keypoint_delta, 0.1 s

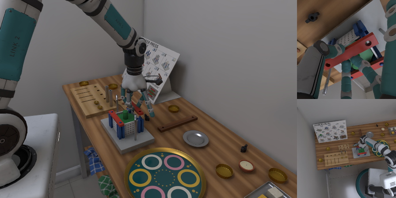R -45 465 769, 0 100 0, -86 0 -51, 17, tips 0 -18 147, 94 -30 143, 9 13 146, -10 12 147, -94 -31 144. Base. Camera 1416, 2 49 87, 100 -3 0

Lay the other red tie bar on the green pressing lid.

R500501501487501492513501507t500514492i500500500m498490495r502488494l495498496 B500500500
